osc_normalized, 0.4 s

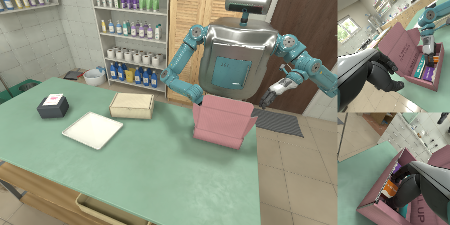R 431 -43 803, 3 5 -100, 0 100 5, 64, tips 14 5 124, 21 84 125, 4 84 126. L 437 169 1005, 7 -19 -98, -78 60 -17, 33, tips 15 -20 125, 21 -68 125, 4 -68 126. Base. Camera 1192 -54 1465, -74 -23 -63, -32 95 3

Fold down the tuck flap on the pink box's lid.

[0.011, -0.011, 0.000, -0.069, -0.058, 0.000, -0.37, 0.006, 0.012, 0.000, 0.000, 0.000, 0.000, 0.000, 0.000, 0.000, 0.174, -0.229, 0.253, -0.215, 0.099, 0.447, 0.48, 0.000, -0.008, -0.006, 0.003, 0.015, 0.000, 0.000, 0.015, -0.006, 0.000, 0.000, 0.000]
